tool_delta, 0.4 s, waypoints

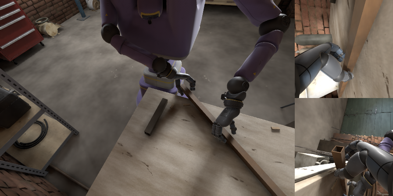R 158 565 461, 32 69 -65, 90 -1 44, 48, tips 17 9 106, 26 73 107, 7 73 107. L 275 561 211, 32 72 -62, 89 -1 45, 46, tips 17 -8 106, 26 -70 107, 7 -70 107. Camera 587, -7 80 60, 100 9 0

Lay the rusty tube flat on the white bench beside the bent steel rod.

R478498473500500500514t500493500i500506500m500506500 L478501472500500500517t500507500i500491500m500491500
